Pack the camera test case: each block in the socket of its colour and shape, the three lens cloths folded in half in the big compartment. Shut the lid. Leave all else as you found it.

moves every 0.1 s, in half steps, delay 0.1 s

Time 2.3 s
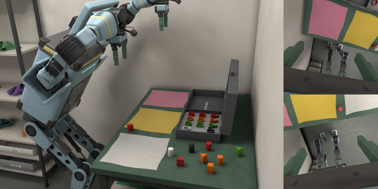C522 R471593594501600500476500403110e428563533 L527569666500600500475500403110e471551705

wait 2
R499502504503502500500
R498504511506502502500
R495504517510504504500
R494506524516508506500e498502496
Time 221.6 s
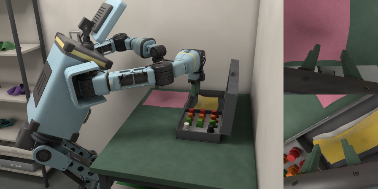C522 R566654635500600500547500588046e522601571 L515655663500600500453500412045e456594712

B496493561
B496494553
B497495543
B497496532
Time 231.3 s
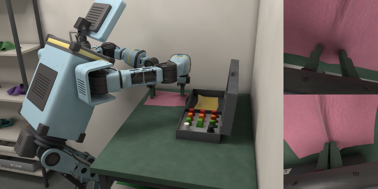C522 R553672667500600500527500596002e527610594 L508679679500600499474499404038e440608712

hold
hold
hold
L500506500502500501497
hold
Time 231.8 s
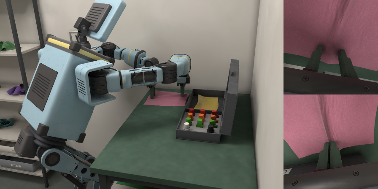C522 R553672667500600500527500596002e527610594 L508679679500600499474499404033e440608713

L499506502500500500500
hold
L499506502500500500496
hold
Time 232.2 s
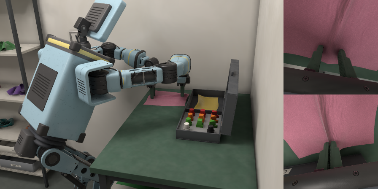C522 R553672667500600500527500596002e527610594 L508679679500600499474499404029e440608713

hold
hold
L499506502500500500497
hold
hold
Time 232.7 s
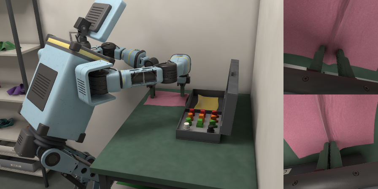C522 R553672667500600500527500596002e527610595 L508679679500600499474499404027e440608713

hold
hold
hold
L499506502502500501494
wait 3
L500506503500500500497
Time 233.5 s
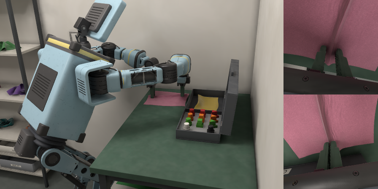C522 R553672667500600500527500596002e527610595 L508679679500600499474499404021e440608712

hold
hold
hold
L499506502500500500492
hold
